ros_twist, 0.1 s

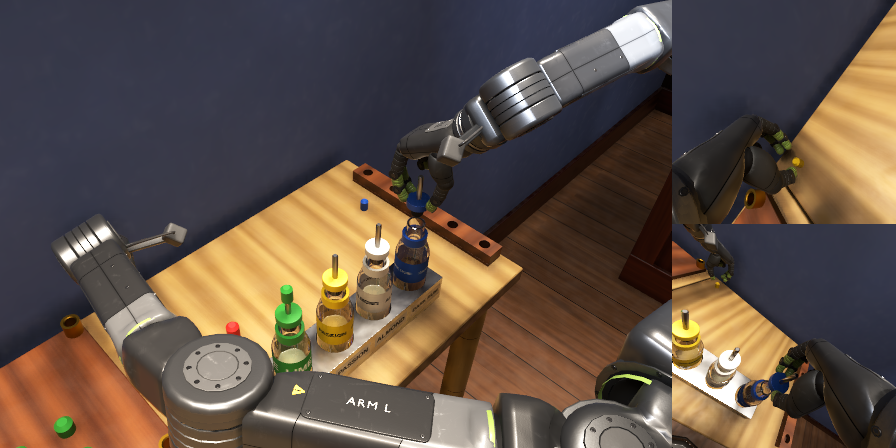R 438 69 219, 0 0 -100, 97 23 0, 25, tips 15 26 124, 25 66 125, 6 66 125, -10 43 56, -22 42 51. L 663 449 49, 0 0 -100, -98 21 0, 27, tips 15 -25 124, 23 -67 125, 6 -68 125, -10 -40 66, -22 -39 60. Base. Camera -27 530 775, 60 -41 -69, -56 -83 0

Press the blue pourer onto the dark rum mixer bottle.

right_twist: {linear: {x: 0.000, y: 0.000, z: 0.000}, angular: {x: 0.00, y: 0.00, z: 0.00}}
right_gripper: {position: 0.010}
right_thumb: {thumb_x: 0.000, thumb_y: 0.000, thumb_z: 0.000}
right_index: {index_x: 0.000, index_y: 0.000, index_z: 0.000}
right_middle: {middle_x: 0.000, middle_y: 0.000, middle_z: 0.000}
right_ring: {ring_x: 0.000, ring_y: 0.000, ring_z: 0.000}
right_little: {little_x: 0.000, little_y: 0.000, little_z: 0.000}
left_twist: {linear: {x: 0.000, y: 0.000, z: 0.000}, angular: {x: 0.00, y: 0.00, z: 0.00}}
left_gripper: {position: 0.027}
left_thumb: {thumb_x: 0.000, thumb_y: 0.000, thumb_z: 0.000}
left_index: {index_x: 0.000, index_y: 0.000, index_z: 0.000}
left_middle: {middle_x: 0.000, middle_y: 0.000, middle_z: 0.000}
left_ring: {ring_x: 0.000, ring_y: 0.000, ring_z: 0.000}
left_little: {little_x: 0.000, little_y: 0.000, little_z: 0.000}
cmd_vel: {linear: {x: 0.000, y: 0.000}, angular: {z: 0.00}}
